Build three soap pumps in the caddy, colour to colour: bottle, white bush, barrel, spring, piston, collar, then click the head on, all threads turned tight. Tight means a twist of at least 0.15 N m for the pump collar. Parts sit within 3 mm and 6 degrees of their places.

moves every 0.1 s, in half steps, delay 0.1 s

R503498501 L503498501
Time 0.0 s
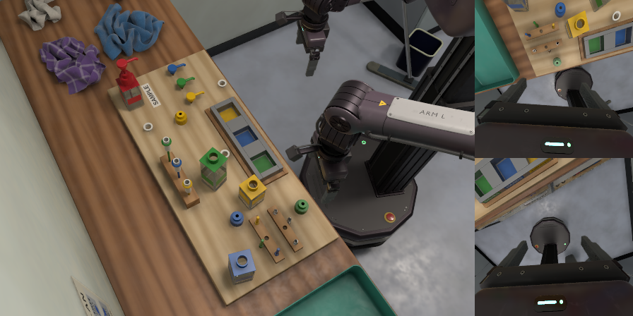C562 R555737459500600500485500599110e629706505 L554728360500600500485500599110e612630326

B503498503
R501500504 L501498504 B510494511
B520488523
B530482534
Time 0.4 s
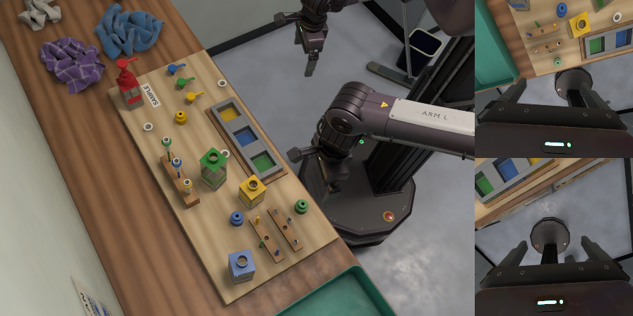C562 R552736458500600500482500598110e626706506 L554728359500600500482500598110e612630326

B538477542
B544474547
B547472551
B548472553
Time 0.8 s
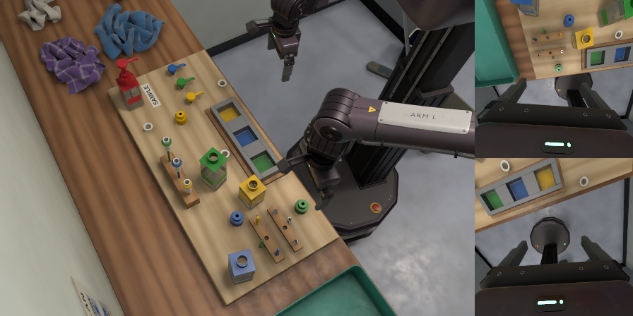C562 R529737452500600500468500595110e595706509 L546729354500600500468500595110e609630330

B547473552
B543475548
B537479541
B529483532
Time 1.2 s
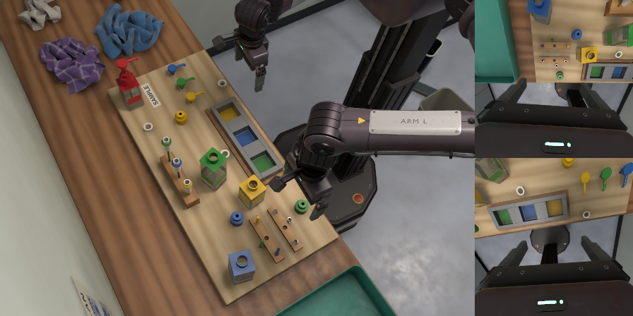C562 R512737443500600500455500589110e572706509 L542729348500600500455500589110e608630333

B520488522
B510494512
hold
hold
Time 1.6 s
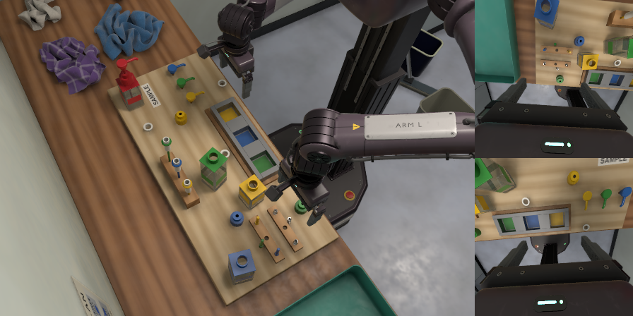C562 R505737438500600500450500587110e558706508 L540729345500600500450500587110e607630334

R504498501
hold
hold
hold
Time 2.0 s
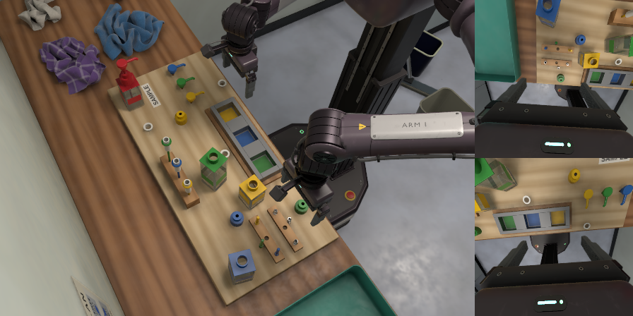C562 R506737438500600500450500587110e559706508 L541728345500600500450500587110e607630334

hold
hold
R503498503
R501498502
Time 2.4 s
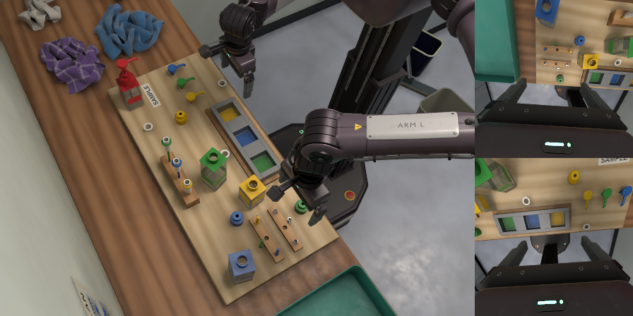C562 R506737438500600500450500587110e558706507 L540729345500600500450500587110e607630334

R494496494497498505500
R483492480495496510500
R475486466492494515500
R470480453488490521500
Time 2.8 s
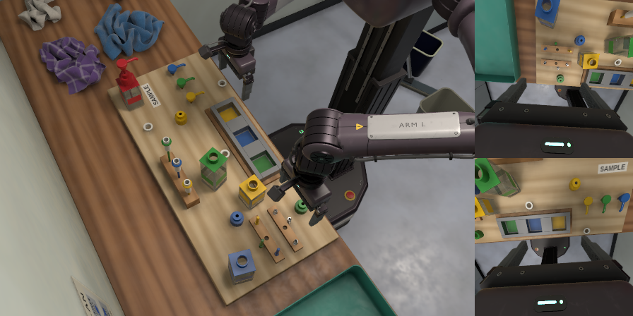C562 R502735433493600497448499585110e554707507 L540728345500600500450500587110e607630334

R466472439483486526500e452500494
R464466427481484531500e443498493 L501498504
R468462418477480533500e431494494
R472460412475476533500e423488495
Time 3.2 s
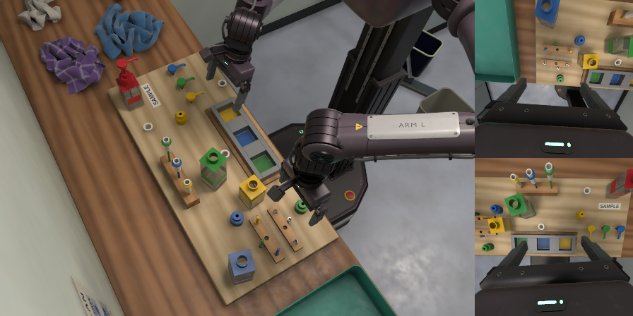C562 R496729420475596484440498580110e545706507 L540729345500600500450500587110e607630334

R481458412474474531500
R489462413475470529500
R498470421476466524500e407466498
R507482435481464519500e408458500
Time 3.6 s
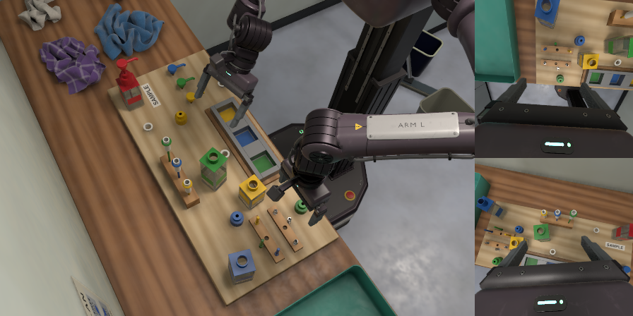C562 R492721400460583461425495566110e527702506 L540729345500600500450500587110e607630334

R510496453487462512500e408450502
R507514475494464506500e409442505
R500530500501466502500e413434511
R489542526509472495500e418428513
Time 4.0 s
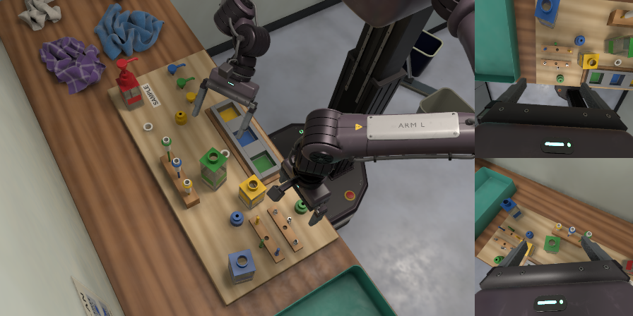C562 R493724391468577444409492541110e502688508 L540729345500600500450500587110e607630334

R476546551518480490500e427422515
R461548575523488486500e436418518
R448544596528496483500e444418522
R443536610532504482500e454422521
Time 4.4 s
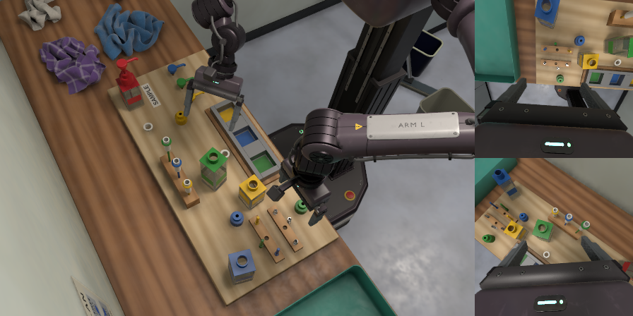C562 R486733403479586453405495531110e491675512 L540729345500600500450500587110e607630334

R439524620532514482500e463422522
R439514624532520482500e471428522
R442502623530524482500e478434524
R451494616526526483500e484440524
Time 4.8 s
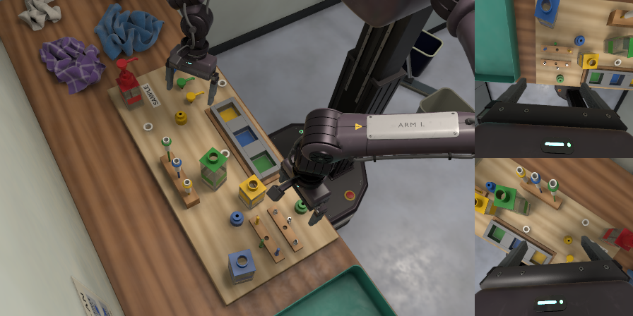C562 R473738429489596476409499541110e482658518 L540729345500600500450500587110e607630334

R458488606525526486500e490450520
R468484592521524487500e493460513
R476484577515522489500e495464512
R482484562512520492500e497472511
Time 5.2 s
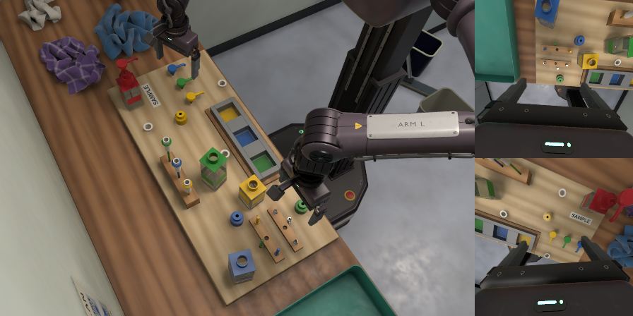C562 R463735453497600495420501560110e480645525 L540728346500600500450500587110e607630334

R489488543509514495500e498486501
R496492526507508496500e499492498
hold
hold
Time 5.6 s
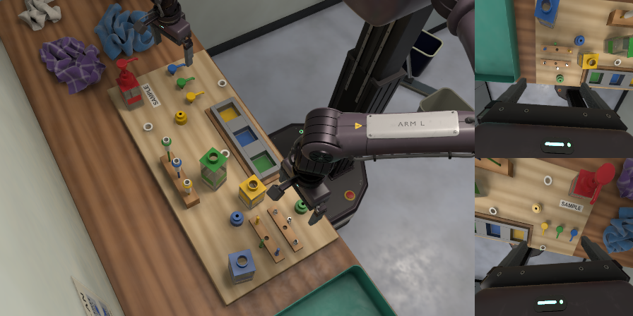C562 R462733459501600500425500566110e480642527 L540728346500600500450500587110e607630334

hold
hold
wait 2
R503498503
hold
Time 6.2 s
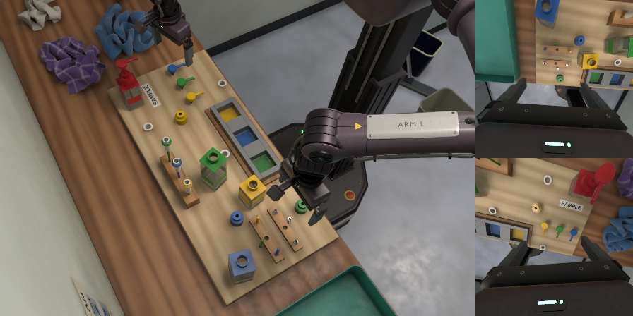C562 R462733459500600500424500565110e480642527 L540728346500600500450500587110e607630334

R503498503
hold
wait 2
R501498502e499500496 Le496506499
Re497502497 Le496510499
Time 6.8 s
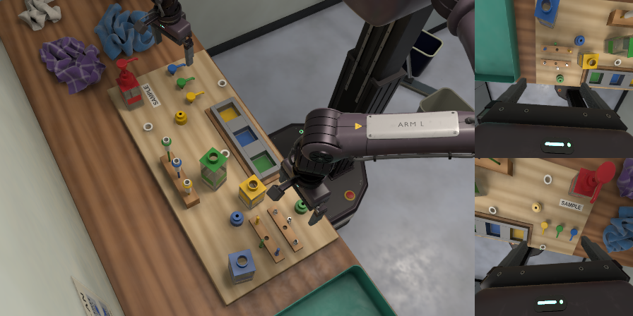C562 R462733459500600500424500565110e480642527 L540728346500600500450500587110e607630334

L503498501
R503496503e499512498 L503496501e498512501
Re500516500 Le500516500
Re498520501 Le500520500
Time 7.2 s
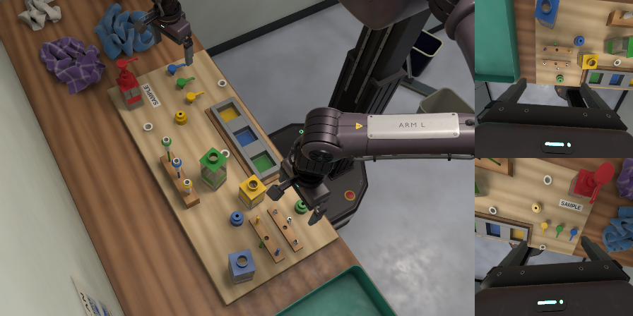C562 R462733459500600500424500565110e480644527 L540728346500600500450500587110e608633334

Re497520499 Le500522500
Re497522499 Le500524500
Re497522499 Le500526500
Re497524499 Le500528500
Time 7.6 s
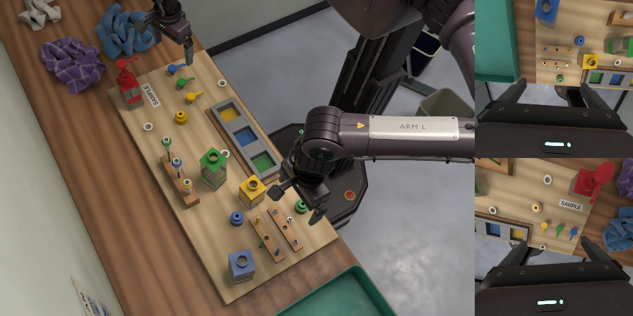C562 R462733459500600500424500565110e480649528 L540728345500600500450500587110e610638334

Re497516497 Le500530500
Re497506497 Le498530501
Re499502496 Le498528501
Re499502496 Le496526501
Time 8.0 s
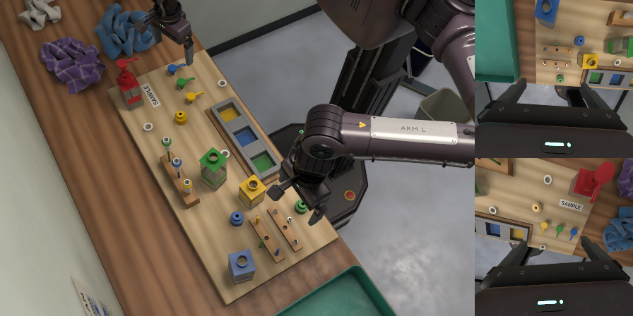C562 R462733459500600500424500565110e480651529 L540728346500600500450500587110e611643334

Re500500494 Le497514503
Re501502496 Le495508504
Re503504495 Le495504506
Re503506495 Le495506506
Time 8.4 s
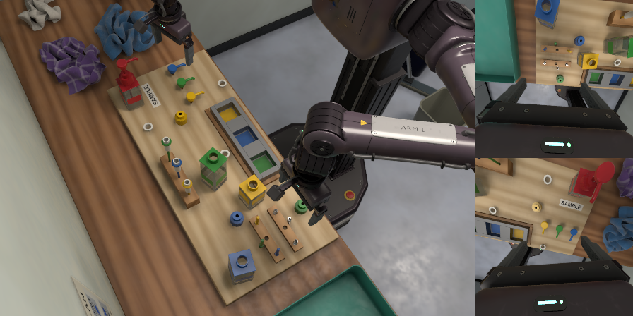C562 R462733459500600500424500565110e481651529 L540728346500600500450500587110e612647335

Re503508495 Le495508506
R503500501e503506495 Le495504506
Re503504495 Le495502506
R501500502
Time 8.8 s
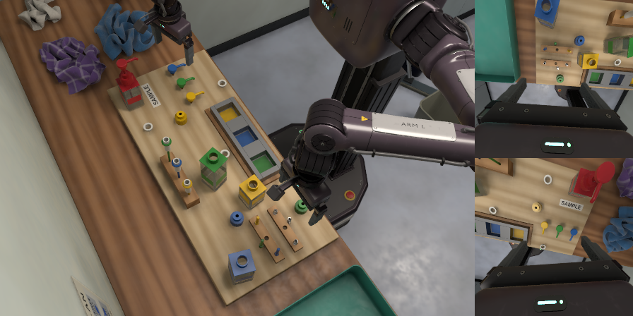C562 R462733459500600500424500565110e481652529 L540728345500600500450500587110e612648336

Re501502496 L503500501e494500502
L501502502
hold
hold
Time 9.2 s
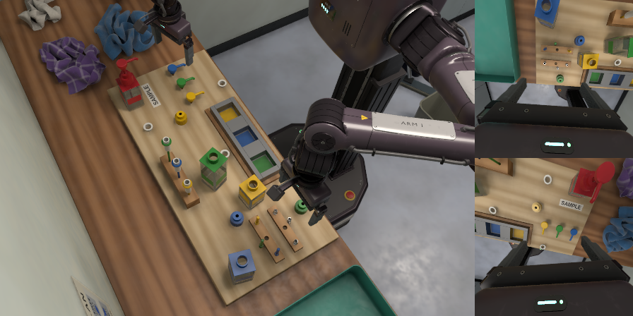C562 R462733459500600500424500565110e482653529 L540728346500600500450500587110e612649337

hold
L499502504500504500466
L497506509500512500500e489488504
L490512516500520500500e478484505
L485518519500528500500e472484505
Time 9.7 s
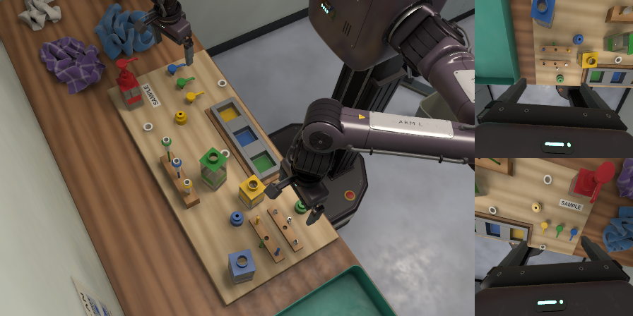C562 R462733459500600500424500565110e482653529 L539730347500600500456500590110e611648337

L484522522500534500500
L483524524500536500500
L481524527500538500500
R503500501 L481524527501538502500
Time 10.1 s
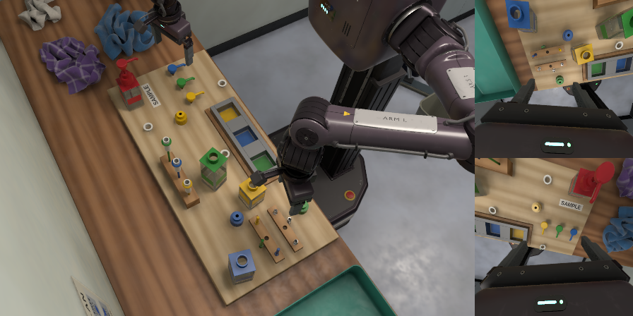C562 R462733459500600500424500565110e482653529 L534735352501600500484500599076e604646338

L481524525501538502500
L481524525500538500500
L481524525498538501500
L481524525501538502500
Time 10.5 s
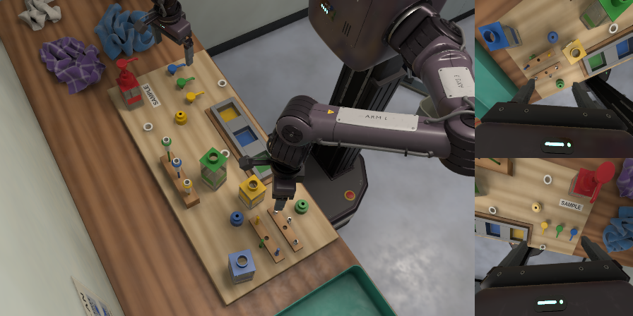C562 R462733459500600500424500565110e482653529 L530740357501600500509500600076e598646338

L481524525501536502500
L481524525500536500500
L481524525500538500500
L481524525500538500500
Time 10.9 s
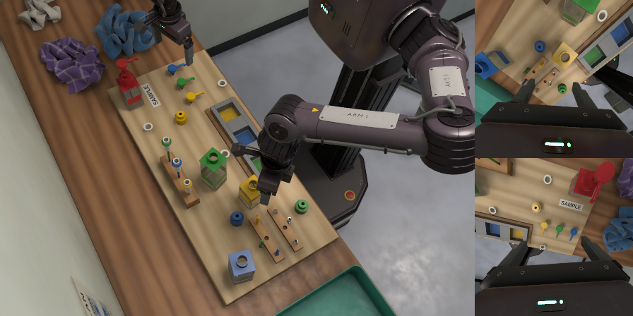C562 R462733459500600500424500565110e482653529 L526746362501600500537500593076e591647339

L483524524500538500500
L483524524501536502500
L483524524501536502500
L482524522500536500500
